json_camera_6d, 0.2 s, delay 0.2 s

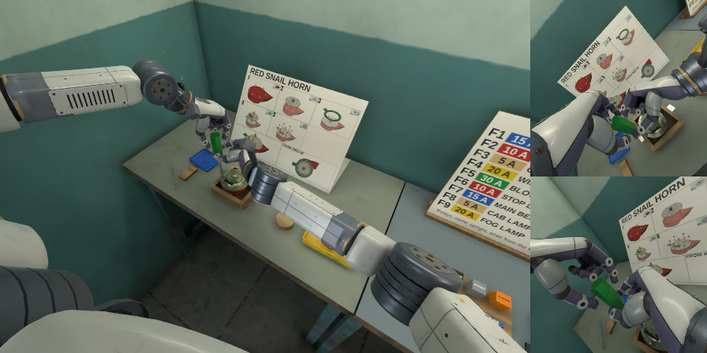R -131 -73 713, -89 -5 46, 36 -69 63, 11, tips 15 28 124, 15 64 125, 6 45 63, -10 42 56, -22 42 51. L -135 -102 683, -1 67 74, -73 50 -46, 25, tips 15 -19 124, 15 -74 125, 7 -44 74, -10 -40 66, -21 -39 59. Base. Head 24 48. Camera 645, 0 -67 -74
{"right": {"position": [-0.131, -0.073, 0.713], "rotation": [-0.287, -0.720, -0.632, 0.358, -0.693, 0.626], "gripper": 0.011, "thumb": [0.015, 0.028, 0.124], "index": [0.015, 0.064, 0.125], "middle": [0.006, 0.045, 0.063], "ring": [-0.010, 0.042, 0.056], "little": [-0.022, 0.042, 0.051]}, "left": {"position": [-0.135, -0.102, 0.683], "rotation": [0.680, 0.546, -0.490, -0.734, 0.501, -0.460], "gripper": 0.025, "thumb": [0.015, -0.019, 0.124], "index": [0.015, -0.074, 0.125], "middle": [0.007, -0.044, 0.074], "ring": [-0.010, -0.040, 0.066], "little": [-0.021, -0.039, 0.059]}, "base": [0.000, 0.000, 0.000], "head": [0.420, 0.838]}

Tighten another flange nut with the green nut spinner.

{"right": {"position": [-0.131, -0.073, 0.712], "rotation": [-0.287, -0.720, -0.631, 0.360, -0.692, 0.626], "gripper": 0.000, "thumb": [0.017, 0.041, 0.120], "index": [0.017, 0.051, 0.122], "middle": [0.006, 0.045, 0.063], "ring": [-0.011, 0.042, 0.057], "little": [-0.022, 0.042, 0.051]}, "left": {"position": [-0.135, -0.103, 0.684], "rotation": [0.986, 0.128, -0.110, -0.168, 0.732, -0.661], "gripper": 0.025, "thumb": [0.015, -0.019, 0.124], "index": [0.015, -0.074, 0.125], "middle": [0.007, -0.044, 0.074], "ring": [-0.010, -0.040, 0.065], "little": [-0.021, -0.039, 0.059]}, "base": [0.000, 0.000, 0.000], "head": [0.418, 0.837]}
